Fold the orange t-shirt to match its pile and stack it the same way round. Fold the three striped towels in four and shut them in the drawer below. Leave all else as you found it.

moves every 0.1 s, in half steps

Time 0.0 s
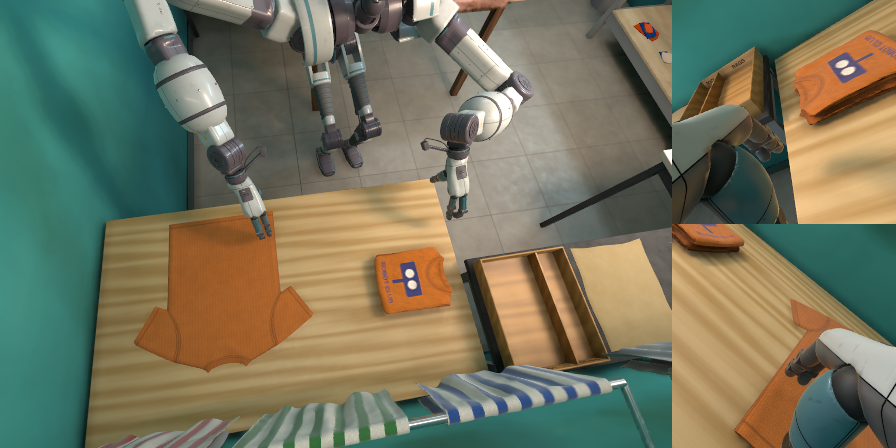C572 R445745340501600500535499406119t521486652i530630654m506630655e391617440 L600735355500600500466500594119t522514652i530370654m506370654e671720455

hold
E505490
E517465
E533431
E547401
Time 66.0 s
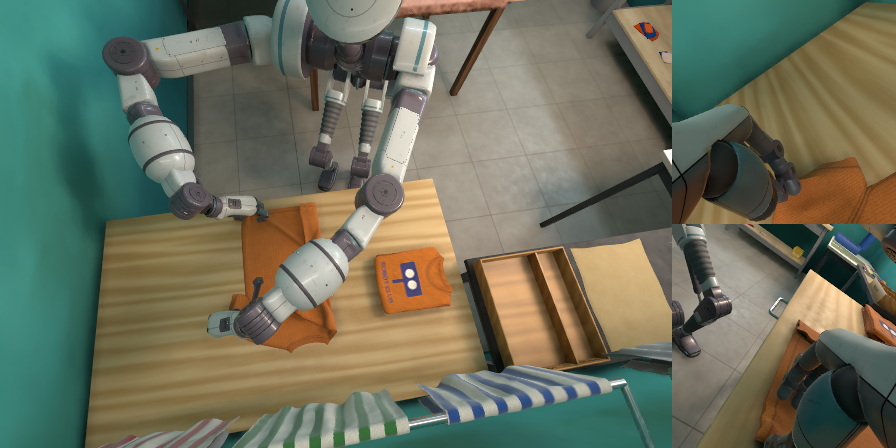C572 R434751341500600500599500516042t521527653i529589655m506589654e359675429 L432744253500600500599500517000t520436648i534440652m505436654e537692334

Lt501499499i498502500m499502500
L496500501t500510501i499494502m499494501
L493498503t500527503i500480503m499481503
Lt500531504i502474504m499476503
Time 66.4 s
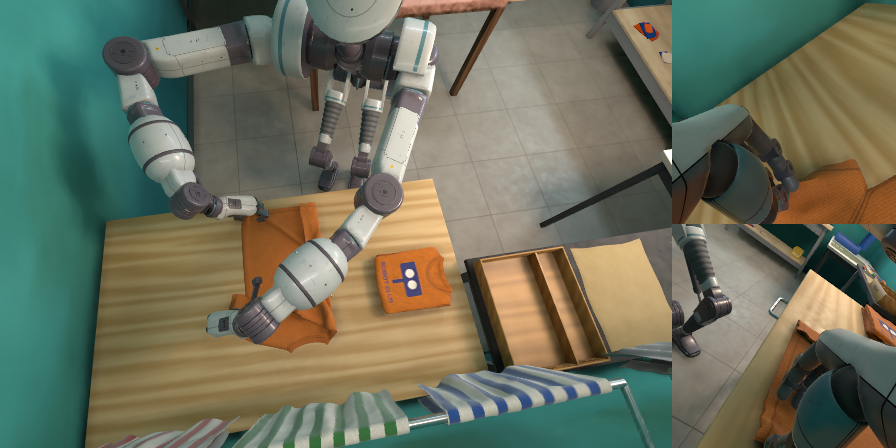C572 R434751341500600500599500516042t521527653i529589655m506589654e359675429 L431744253500600500599500517004t519451650i533428655m503425655e537692334

R500502500 Lt500533504i502477503m500480501
L500502500t500517501i500486500m501489499
L496502500i498494499
L494504500t501502501i497497499m501499500
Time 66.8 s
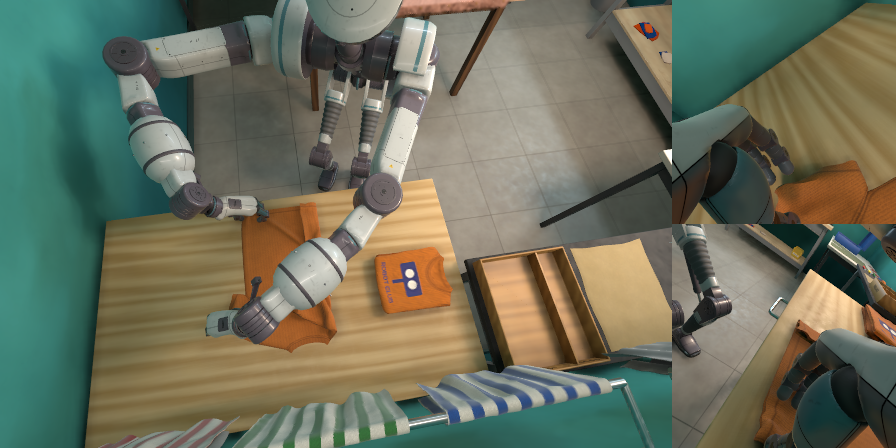C572 R434751341500600500599500516042t521527653i529589655m506589654e359675429 L431744253500600500599500517044t519474652i533410656m504409655e536692334

L492504501t501500501m501500500
L493504503t502499501
L493504503i499501499
R500502500 L492504501
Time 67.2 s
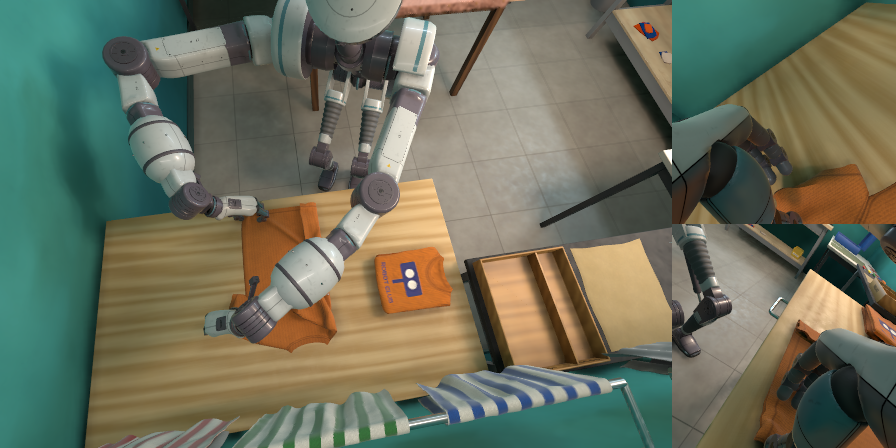C572 R434751341500600500599500516042t521527653i529589655m506589654e359675429 L429745254500600500599500517043t520474653i531410655m505410655e534693334

L492504501m501501499
L494504500i499500499
L496506501i499500500
L498514501
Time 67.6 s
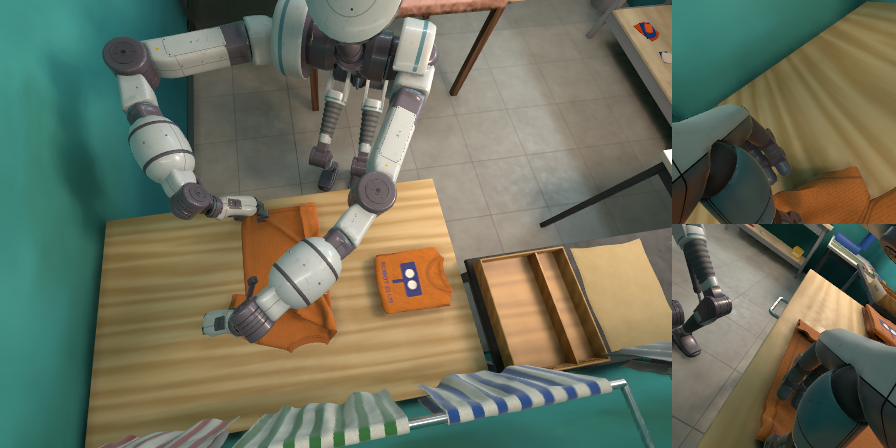C572 R434752341500600500599500516042t521527653i529589655m506589654e359675429 L428746254500600500599500517043t521474653i530411655m506411654e532693335

R500502500 L500524500
R500504500 L500530500
R500508500 L500530500
R500508500 L500526500
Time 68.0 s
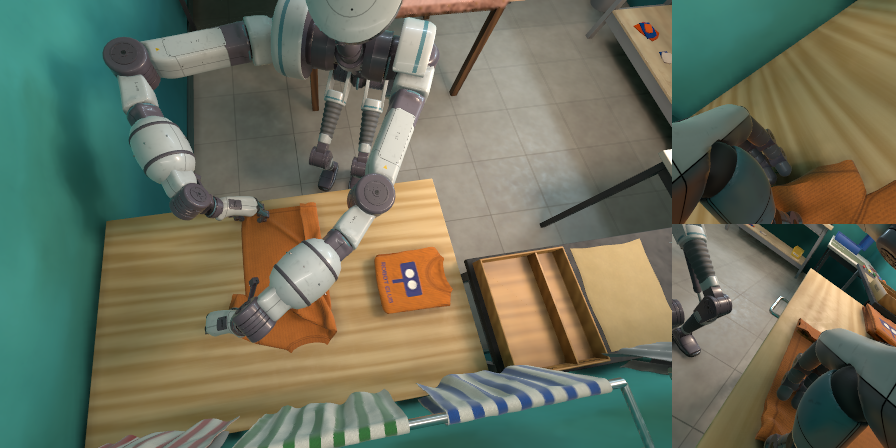C572 R434753341500600500599500516042t521527653i529589655m506589654e359675429 L428752254500600500599500517043t521474653i530411655m506411654e532696336

R500508500 L501520497
R500506500 L499510498
L500504500
Ri501500500 L500504500500502500500t501499501
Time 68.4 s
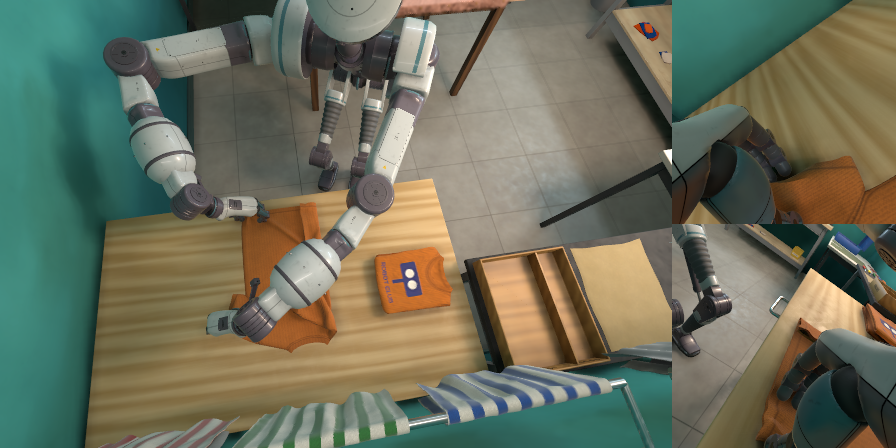C572 R434753341500600500599500516041t521527653i529588655m506588654e359676429 L428753254500600500599500517043t521474653i530411655m506411654e531697336

hold
Rm500501501
Li500501500
R500504500t500504500i500497500m500497500 Lt500496500i500505500m500503500
R503504501t500505500i500495500m500495500 L500506500t500494500i500506500m500505500
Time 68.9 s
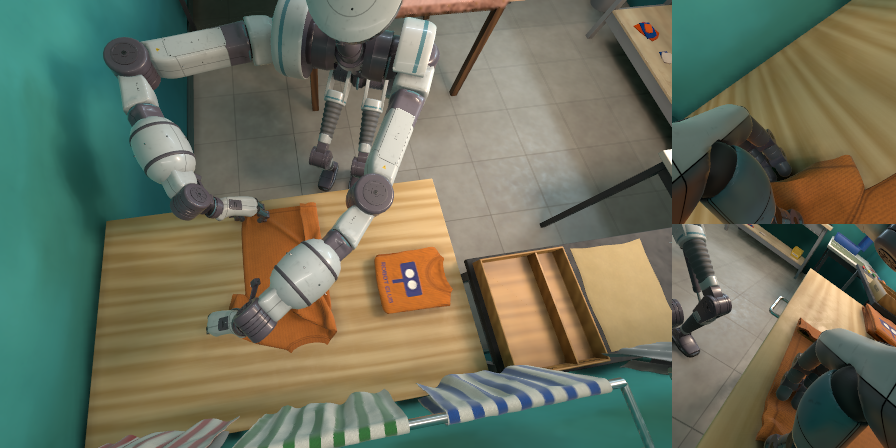C572 R434753341501600500599499516040t521527653i530588655m506588654e359676429 L428753254500600500599500516040t521472654i530412655m506411654e531697336

L503506501i500506500
R503504501t500504500i500495500m500496500 L504506500t500494499i500506499m500505500
R504504500t500504500i500495500m500496500 L504506500t500495499i500506499m500505500
R504504500i500495500m500496500 L504504499t500495500i500506500m500505500
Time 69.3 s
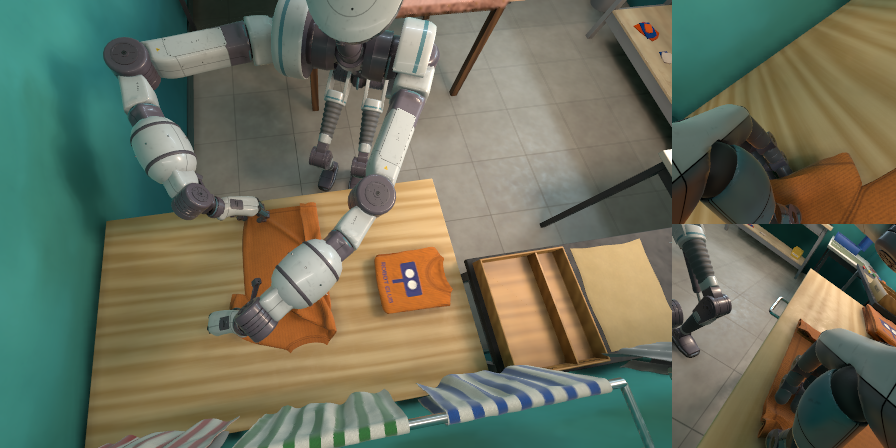C572 R435753342501600500599499516028t522533653i530582655m506582654e359676429 L429753254500600500599500516027t521466653i530420654m506418654e533697335

R504504499t500504500i500495500m500496500 L504504499m500505500
R502504499t500504500i500495500m500496500 L504504499t500496500i500504500m500505500
R503504501t500504500i500495500m500496501 L504504500t500495500i500505500m500505500
R504504500t500504500i500495500m500496501 L504504500t500495500i500505500m500505500
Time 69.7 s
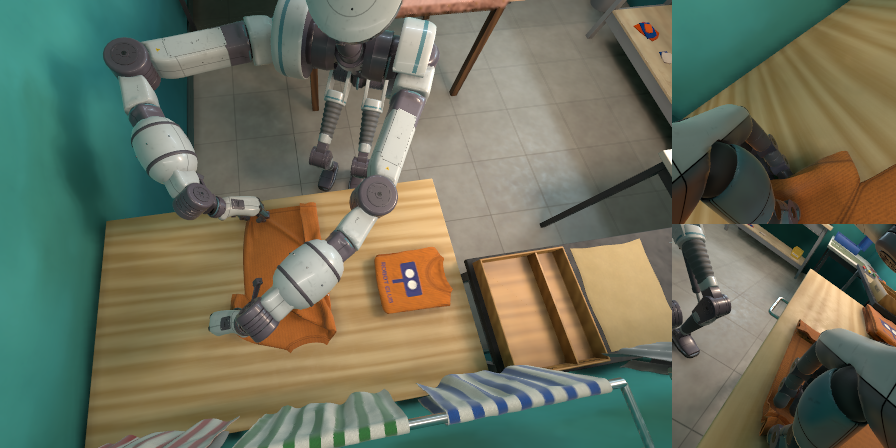C572 R436753342500600500599500516019t522537653i530576655m506577654e359676429 L430753254500600500599500516017t521462653i530425655m506424654e534698335

R504504500t500504500i500494500m500495500 Lt500495500i500505500m500505500
R504506500t499504500i500494500m500495500 L502506499t500494500i500506500m500505500
Rt499504500i500494500m500495500 L502506499t500494500i500505500m500505500
Rt500505500i500494500m500495500 Lt500494500i500506500m500505500
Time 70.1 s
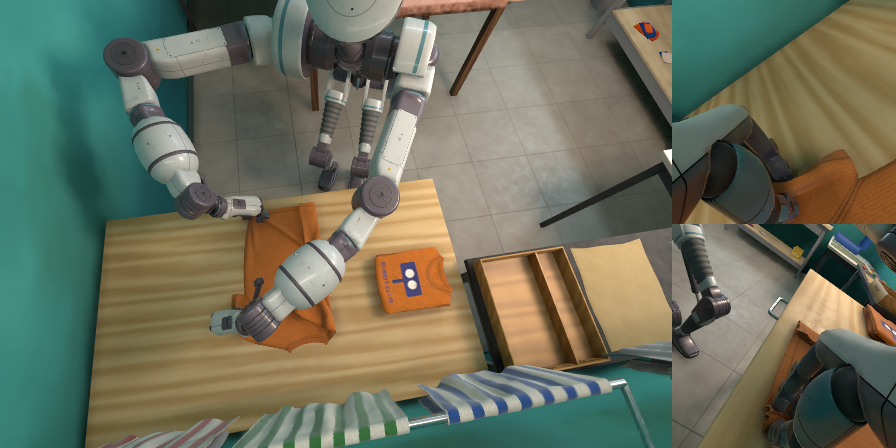C572 R437753342500600500599500516008t521542653i530570655m506571654e359675428 L431753254500600500599500516005t522457654i530432655m506430655e535698335

Rt500505500i500493500m500495500 Lt500493499i500506500m500505500
Rt500505500i500493499m500495500 L498506501t500493499i500506499m500505500
Rt500506500i500493499m500495500 Lt500497499i500506499m500505500
Ri500496499m500495500 Lt500495499m500501500
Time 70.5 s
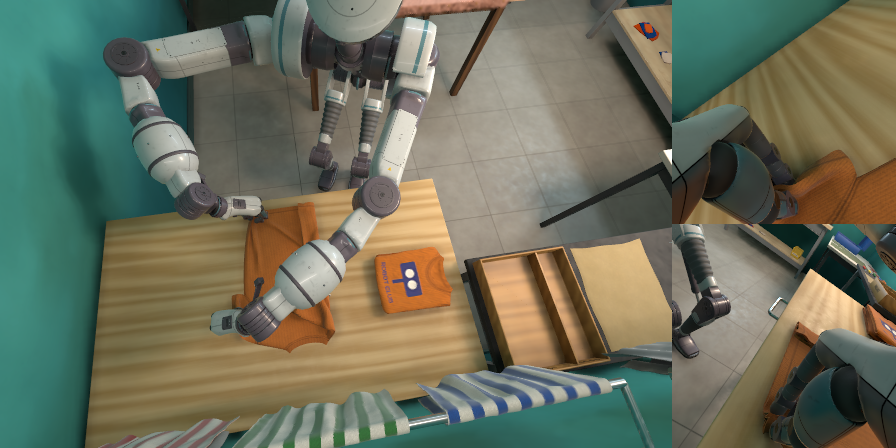C572 R437753342500600500599500516001t521544654i530565656m506565655e359675428 L431753254500600500599500516000t521455654i530435656m506436655e536698334

Rt501507498i499494498m500498499 Lt501488496i500509497m500502498
Rt501514496i499489496m500496498 Lt502482494i499513495m500504497
Rt502521493i499485494m501494497 Lt502478493i499515495m500505497
Rt502522493i499484494m501493497
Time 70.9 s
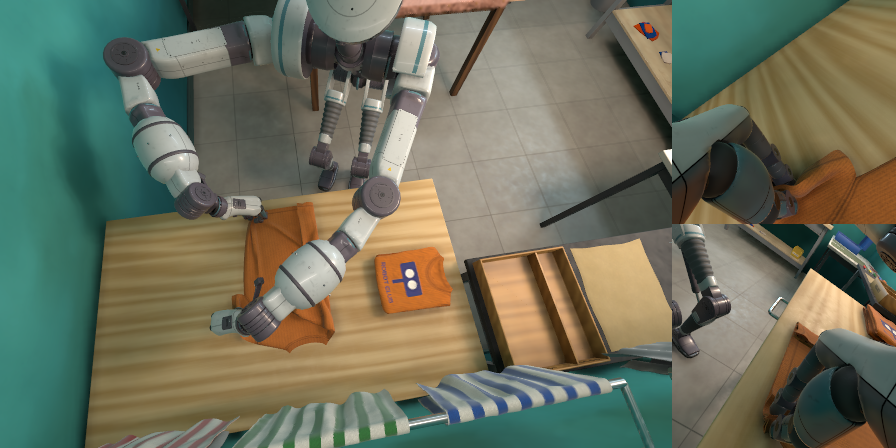C572 R437753342500600500599500516000t521545654i531564655m506564655e359675428 L431753254500600500599500516000t521455654i530436655m506437654e536698334

hold
Ri498485494 Lm501504498
hold
hold
hold
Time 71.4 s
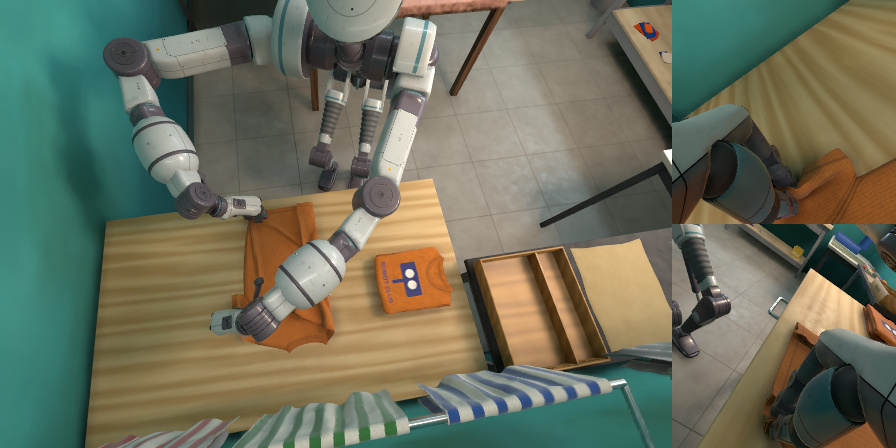C572 R437753342500600500599500516000t521544654i530562655m506563654e359675428 L431753254500600500599500516000t521455654i530437655m506437654e536698334

R500502500 L502496499
R500498500 L502486499
R500494500 L506472500
R501490502 L509464501e521478494
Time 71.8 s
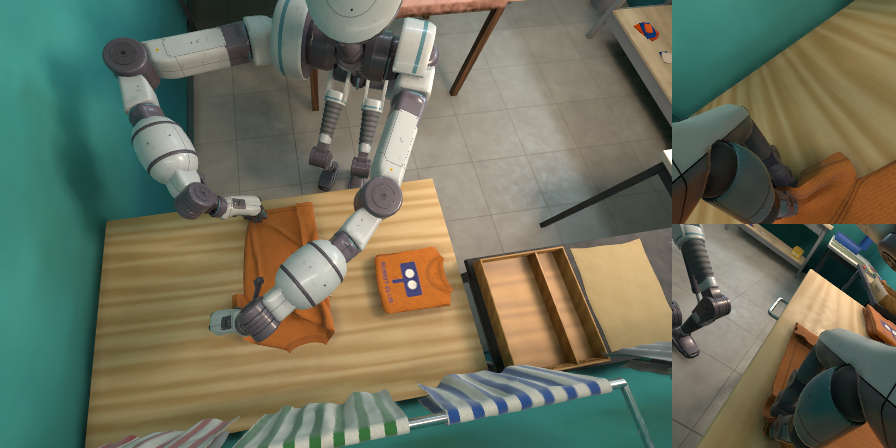C572 R437752342500600500599500516000t520544655i530562655m506563654e359675428 L431749254500600500599500516000t521455654i530437655m506437654e537697334

R501488502 L515460501499500503500
R503488501 L517464504500500504500
R503490501501500502500 L523468504500500506500
R504488500500500504500 L527468505500500506500
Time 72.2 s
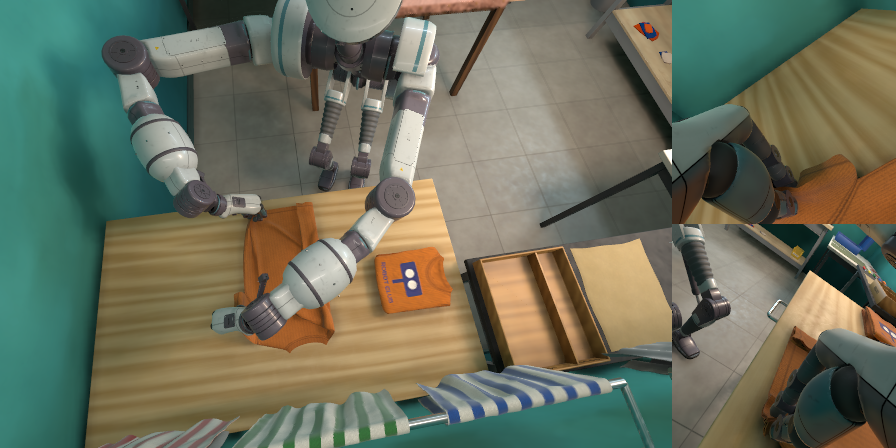C572 R437750342499600500599501516000t520544655i530562655m506563654e359674429 L435742255497600499599503516000t521455654i530437655m506437654e545694332

R507488502498500507500 L533470503500500506500
R510488503498500507500 L534472506500500506500
R510490503500498506500 L534476506500500506500
R511492502500500506500 L536480506501500508500
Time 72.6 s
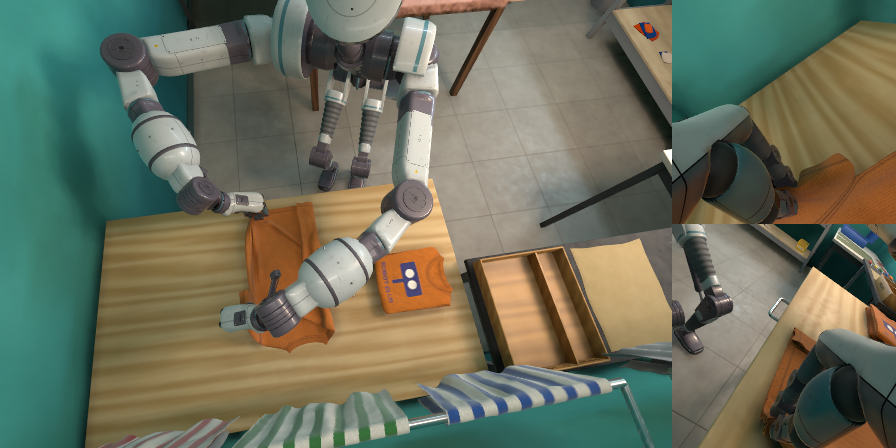C572 R439748343495600499598505517000t520544655i530562655m506562654e359672428 L442736256493600498598507517000t521455654i530437655m506437654e557694330

R511494502498500507500 L536484506501500508500e563504496
R511496502499500509500 L538488505499500509500e563504496
R511496502499500509500 L539488507499500509500
R514496503499500509500 L541490506500500511500
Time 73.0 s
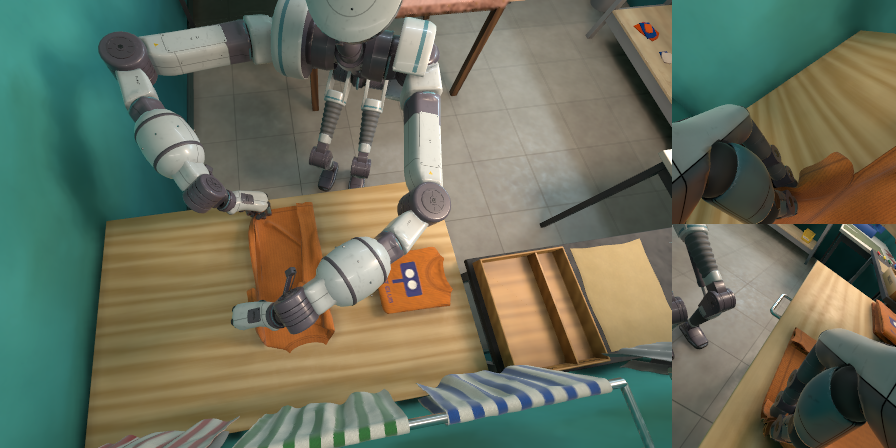C572 R441747343489599498598511516000t520544655i530562655m506562654e361669426 L449734257487599497598513517000t521455654i530437655m506437654e569695329

R514496503499500509500 L541494506500500511500
R514496503499500509500 L541494506500500511500
R511498502498500507500 L534496506499502509500
R509500501498500505500 L527498505500502506500
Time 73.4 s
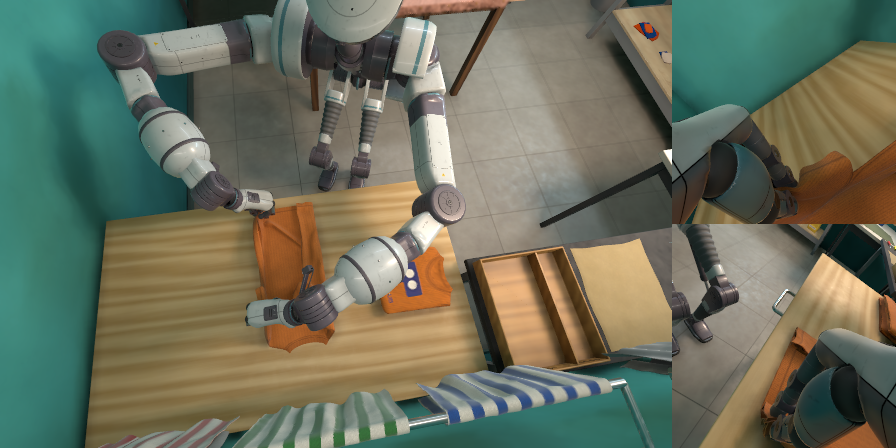C572 R444746344484599497597517516000t520544655i530562655m506562654e362666424 L456732258480598496597520516000t521455654i531437655m506437654e581699329

R504500500 L514500503
hold
hold
hold
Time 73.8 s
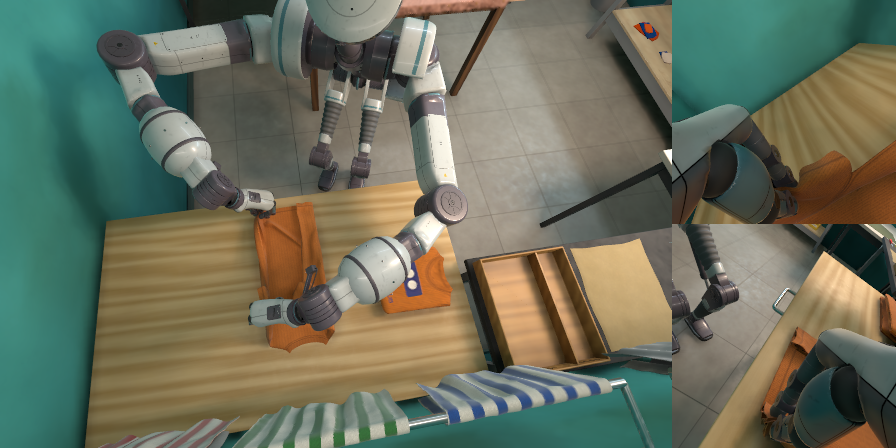C572 R444746344483598497597517516000t520544655i530562655m506562654e362666424 L457733259480598497597521516000t521455654i531437655m506437654e583700330

hold
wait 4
R504500500500500504500 L511502502498500507500
R510500503499500509500 L525502504499500513500e543522507
R516500503499500513500 L541506506497500520500e566530512
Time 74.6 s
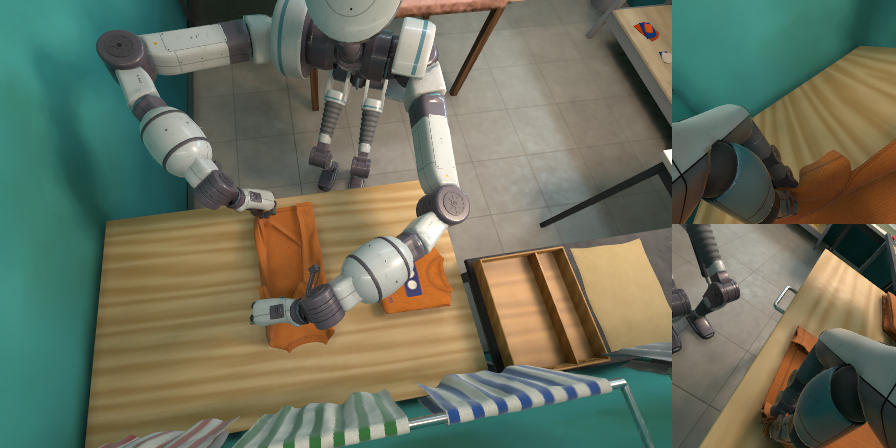C572 R444746344480598496597520516000t520544655i530562655m506562654e363665423 L459733259476597496596524516000t521455654i531437655m506437654e587702330

R518500504497500516500 L547506506496500523500e573542518
R518502504497500516500 L548512508496500525500e573554524
R516502503497500516500 L546514509497500527500
R516504503497500516500 L545516507497500527500
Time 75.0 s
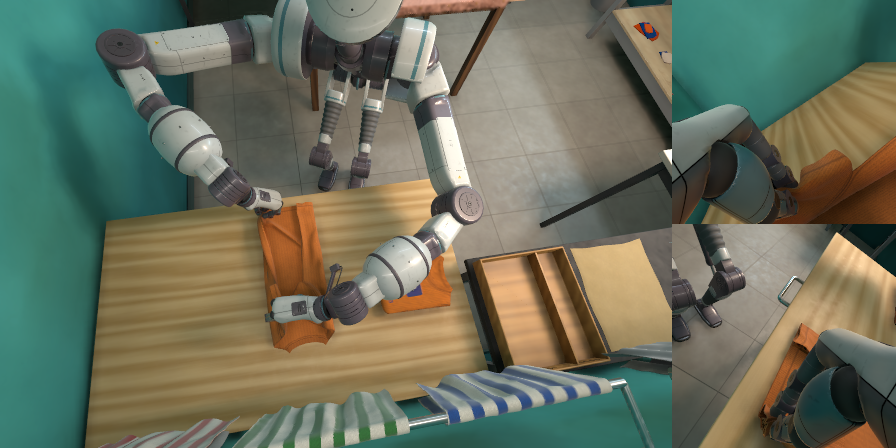C572 R447746344470595495594530516000t520544655i530562655m506562654e366661419 L468734260460592493590540515000t521455654i531437655m506437654e601711334

R517504504497500516500 L545518507497500527500
R516504503497500516500 L543520507496500529500
R514504503497500516500 L543524507497500531500
R514506503497500516500e520486473 L541530508497502531500
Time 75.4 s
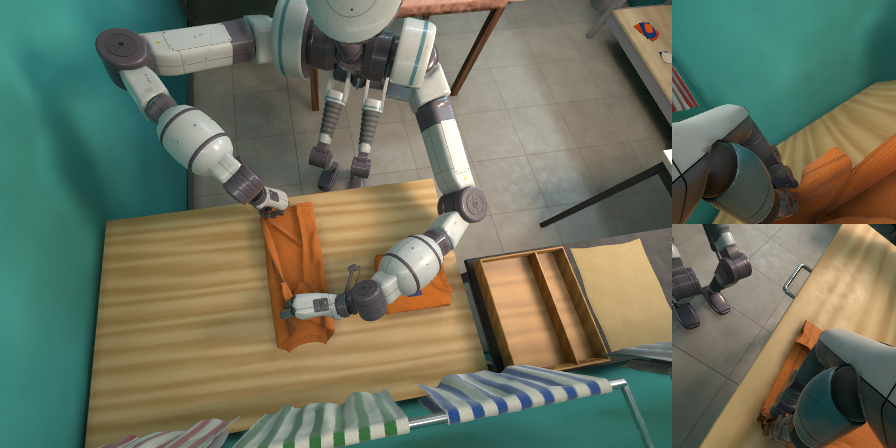C572 R450747345460591493590541515000t520544655i530562655m506562654e370657414 L476737262444582490581557514000t521455654i531437655m506437654e611725342

R514508503497500516500e520488473 L539530507496502529500
R511508502499500513500 L530528506496500525500
R507506502500500511500 L522524502497500520500
R503500501 L511512500
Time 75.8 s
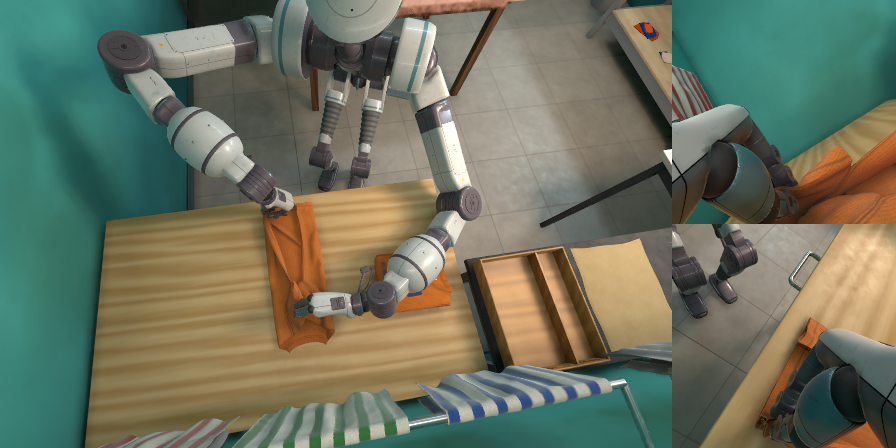C572 R452748346451587492586549514000t520544655i530562655m506562654e373654409 L482741263431571488570570512000t521455654i531436655m506437654e615738349

R500500500499500498500 L500496500500500500500
R497500499 L501494497
hold
hold
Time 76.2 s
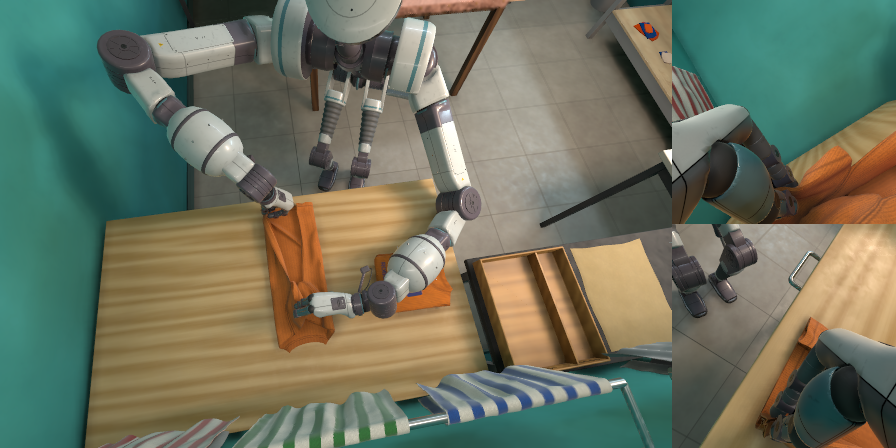C572 R452748346452587492586549514000t520544655i530562655m506562654e373654409 L482740263431571488570570512000t521455654i531436655m506437654e615738349

hold
hold
Le506492498
Le516470492
Le525448486
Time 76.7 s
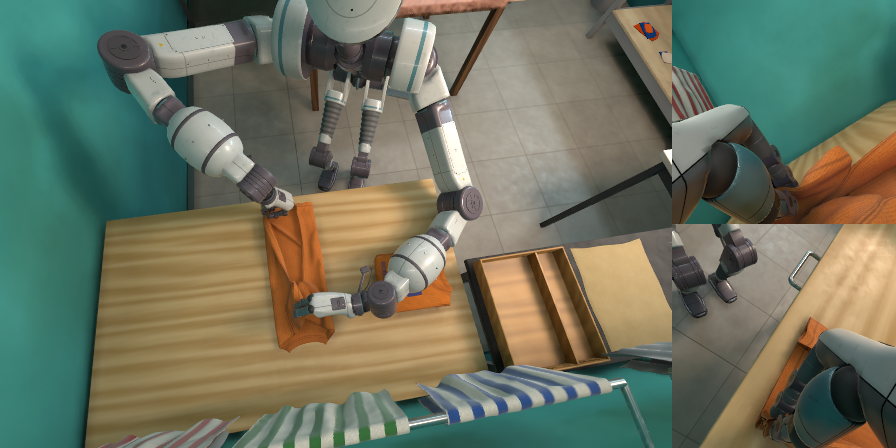C572 R452749345452587492586549514000t520544655i530562655m506562654e373655409 L482740263431571488570570512000t521455654i531436655m506437654e616736349

Le526440484
Le522440485
Le520442486
Le516444486
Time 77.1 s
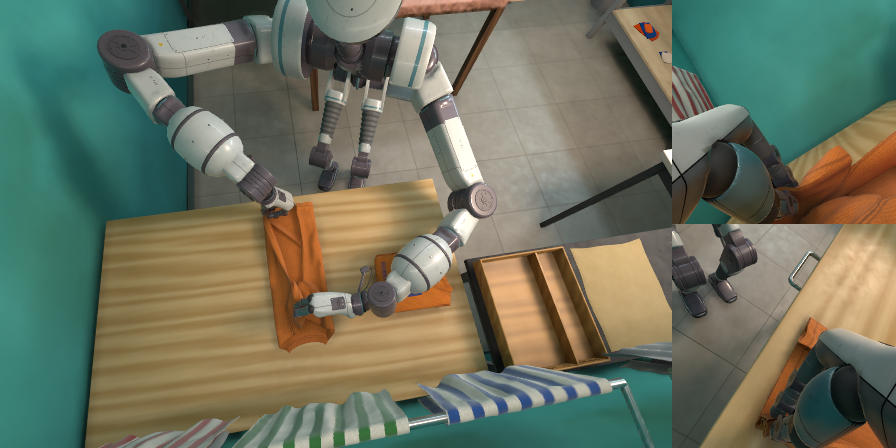C572 R452748346452587492586549514000t520544655i530562655m506562654e373654409 L482740263431571488570570512000t521455654i531436655m506437654e620724345

Le512446487
Le508446488
Le507446489
Le507450489
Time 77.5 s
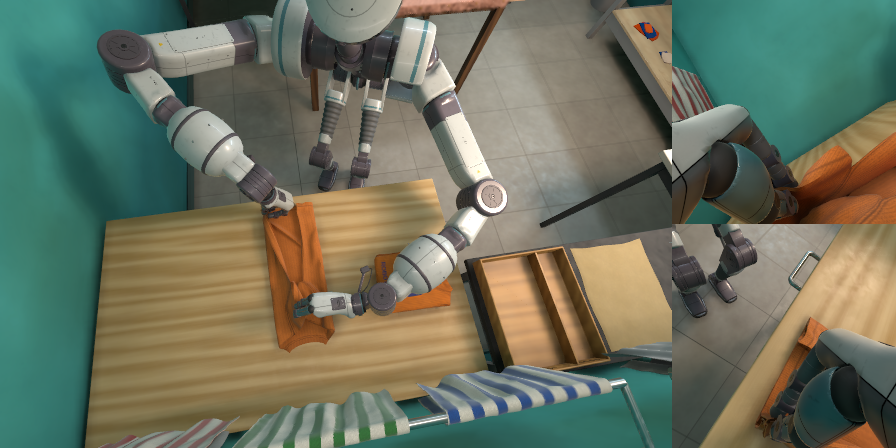C572 R452748346452587492586549514000t520544655i530562655m506562654e373654409 L482740263431571488570570512000t521455654i531436655m506437654e622713343

L502500499e503460490
Le503478497
hold
hold
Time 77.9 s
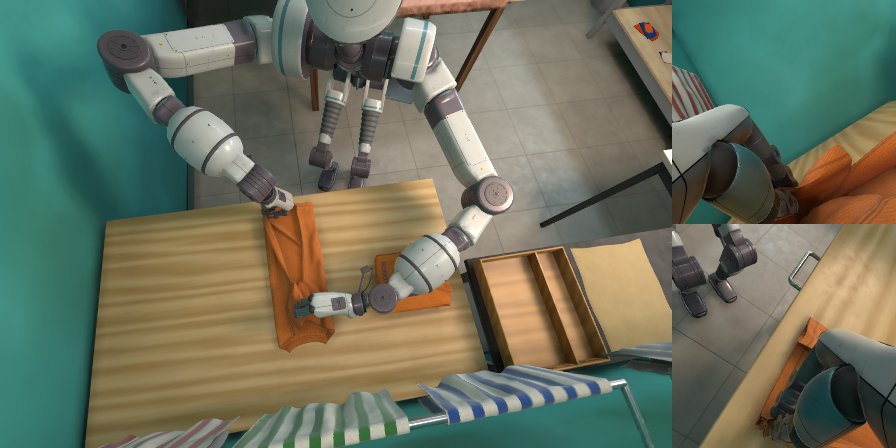C572 R452748346452587492586549514000t520544655i530562655m506562654e373654409 L482740262431571488570570512000t521455654i531436655m506437654e623708342

hold
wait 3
R502500499502500495500i499488496m500496498 L500502500t502479493
R504498500504500488500t502514495i500496498m500502499 L502504499t501487495i499505497m500498499
R503498501504500483500t501500498i500511501m500512500 L502506499t501501498i499491500m500488501e502516506
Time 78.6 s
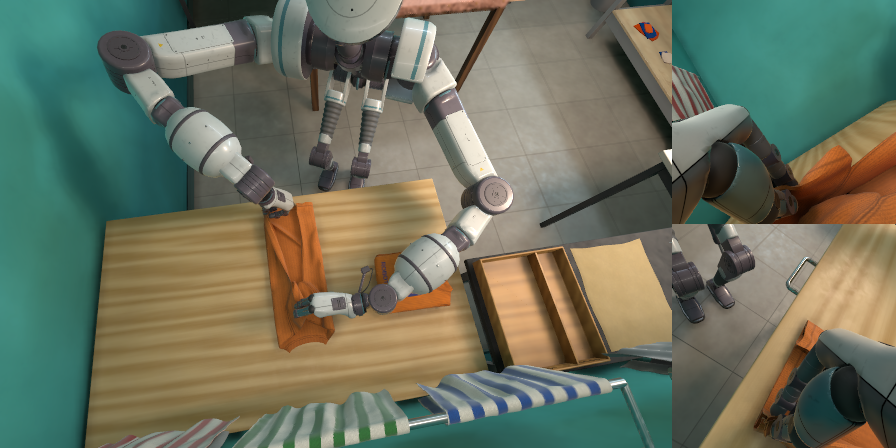C572 R453748346456590493588544515000t520545654i530565655m506565654e372656410 L482741262431571488570570512000t521454654i530434656m506435653e623708342

R503500501504500482500t501490499i500516500m500518501 L503506501t500510499i499484499m500486500e502520506
R503500501503500480500t501488500i500519501m500516501 L503504501t500513500i500484499m500484501e502520506
R504500500503500480500i500512499m500509500 L503504501m500491501
R504500500503500480500t500496500i500503499m500502500 L502506499i500496500
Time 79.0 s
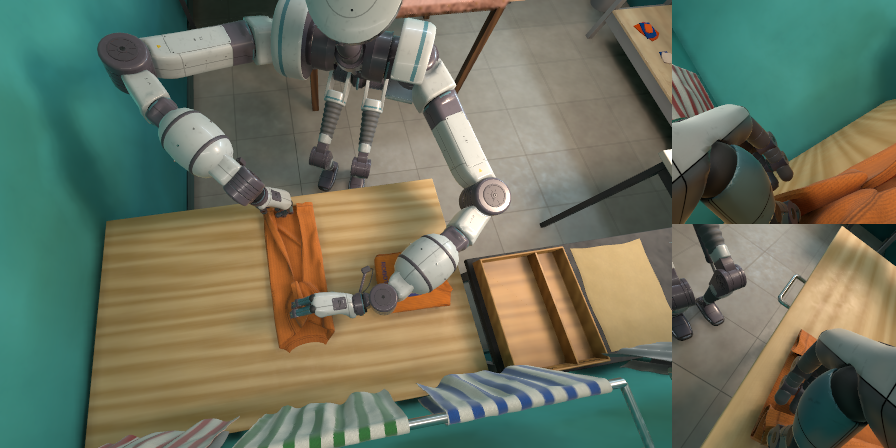C572 R454748346469595495594531516027t521535653i530583655m506582655e368660414 L483742263431571488570570512026t521465653i530418654m506419655e623712343

R504500500503500480500t500499500 L502504499t500501500e500512504
R504500500503500484500 L504502500500500494500i500501500e503498501
R507502502501500487500 L509500501501500487500e505474496
R512504504503500486500 L514498503503500480500e505452490
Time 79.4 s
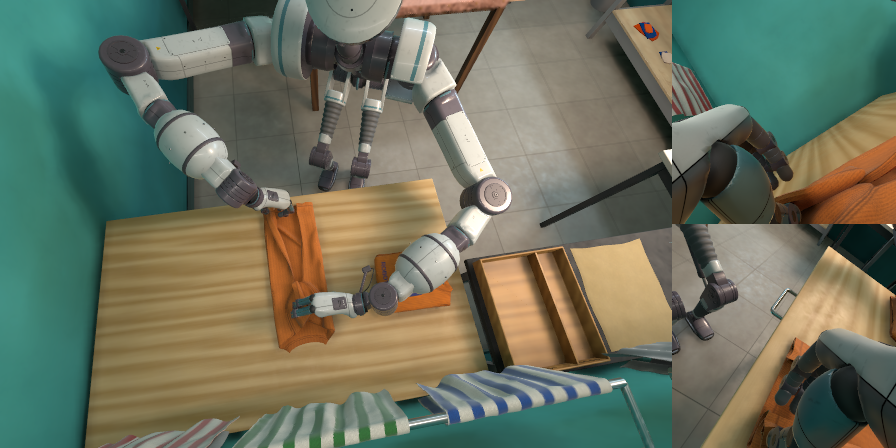C572 R456749346480598497596521517027t521534653i530581655m506581655e366664417 L484743263435575488574566512027t521466653i530419654m506418655e623711343

R514502503502500482500 L518496502505500474500e505440490
R516502503504500482500 L520496503506500470500e502434489
R516498503504500482500 L522496502505500468500e498428488
R518482502504500482500 L522496502505500468500e493422488
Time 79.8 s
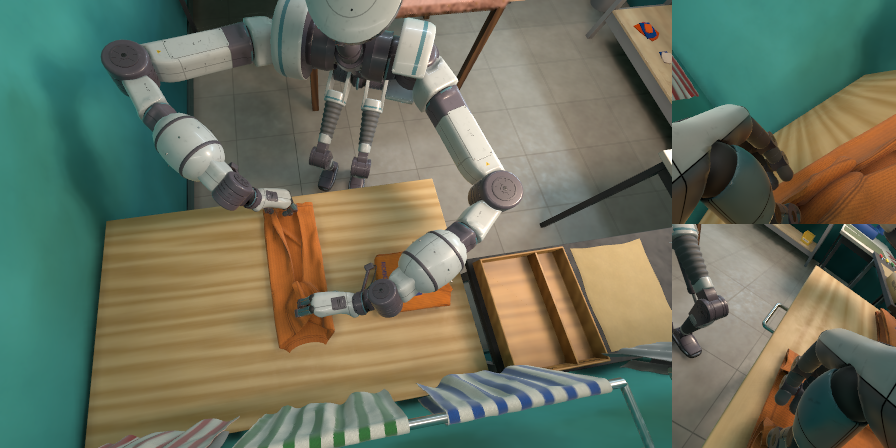C572 R459748347492600499598508517027t521534653i530581655m506581655e364669418 L489743264451587491586550514027t521466653i530419654m506418655e624699341

R518468502502502482500 L524494502506500470500e492420490
R513464501501506487500 L527492503506498470500
R506466500500512494500 L530486501505494473500
R499468498499516498500 L532476501505490473500
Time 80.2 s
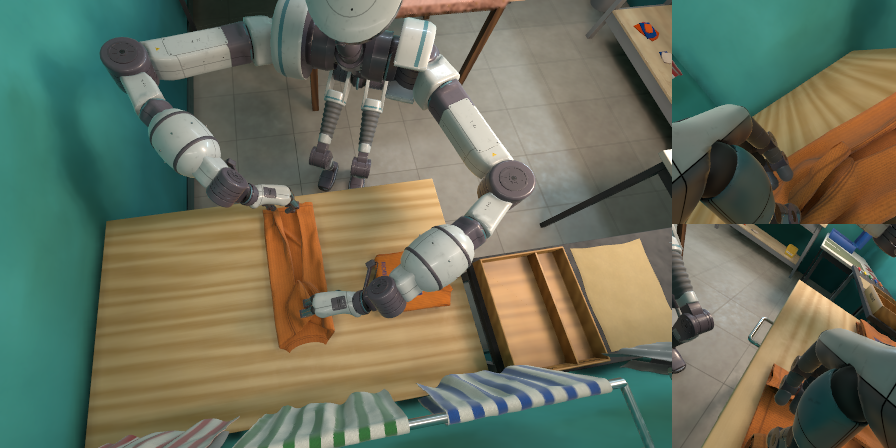C572 R462741347499600500599501512027t521534653i530581655m506581655e363669421 L495741264469595494593532519027t521466653i530419654m506418655e623684340

R499470496499518498500 L532470499505488473500
R496472495499520498500 L524464495505486474500e485414501
R493474494500520500500 L514468493506484476500e477416500
R488474492500518500500 L507470489508480480500e470422500
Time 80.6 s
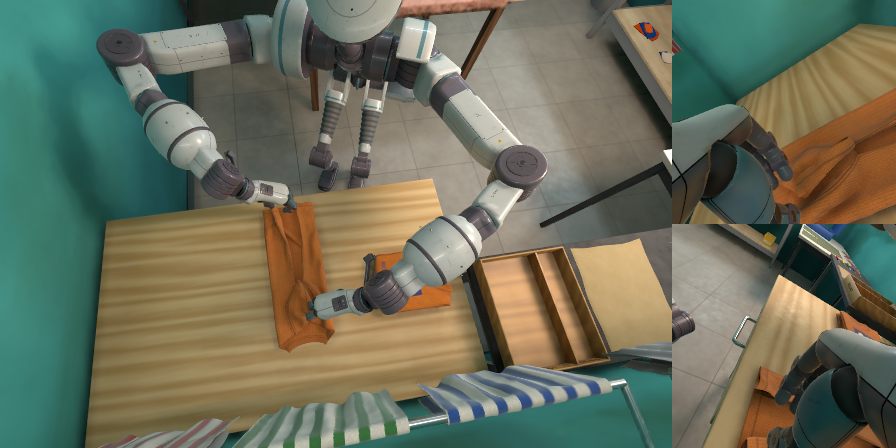C572 R461736346500600501600500498027t521534653i530581655m506581655e362666425 L500735263485599496594515529027t521466653i530419654m506418655e621668340

R485474488500518500500 L505470485506476483500
R480478486500518500500 L504472483506476483500
R475480486500518500500 L504470482504476483500
R476484488500516500500 L501476485503480486500
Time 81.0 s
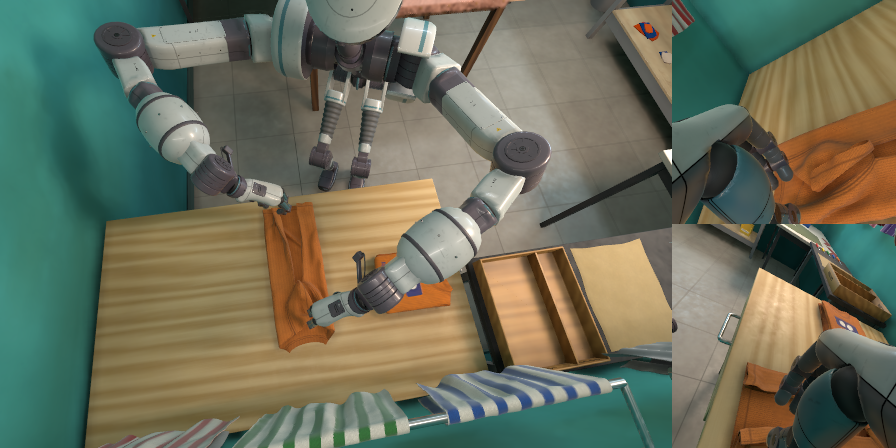C572 R457731343500600501599500486027t521534653i530581655m506581655e360664429 L501730260497600499589504545027t521466653i530419654m506418655e615655340

R479488491500512500500 L500482489503486490500
R487494494 L500490494e489492498
L500496496499498498500e497500499
hold
